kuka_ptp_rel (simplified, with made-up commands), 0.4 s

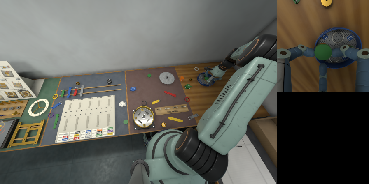R joints 44 50 75 7 50 2, 420 -431 863, 0 0 -100, 63 -78 0, 36, tips 0 -26 132, 23 14 132, -21 12 131. Torso joints 280. Base. Head -6 63. Camera 35 203 1510, 45 -5 -89, -11 -99 0

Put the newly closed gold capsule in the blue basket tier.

PTP_REL {A1 3.19, A2 11.85, A3 -21.46, A4 -0.61, A5 9.81, A6 0.44}
GRIP(32.8)
